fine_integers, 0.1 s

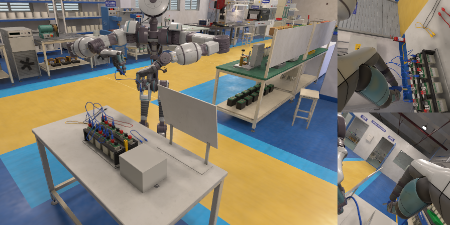R 728 -85 510, 34 44 -83, 43 71 55, 0, tips 21 42 154, 24 69 156, 9 56 79. L 665 14 380, 68 -12 -73, 13 99 -4, 0, tips 22 -43 152, 25 -70 155, 9 -56 78. Base. Camera 2100 315 920, -90 -7 -44, -9 100 3
72805,-8482,50973,7839,27098,8004,0,2123,4249,15389,2440,6865,15553,879,5586,7864,66549,1431,37967,1342,23830,-1083,0,2169,-4273,15248,2481,-6990,15471,905,-5603,7846,0,0,0

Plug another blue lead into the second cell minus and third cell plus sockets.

72710,-9564,49369,5618,27029,7098,0,2346,5696,14972,2649,5424,15058,878,5607,7926,65803,1814,40024,1382,23884,-1256,27,2333,-5383,14938,2658,-5834,15057,906,-5605,7835,-18,2,-1
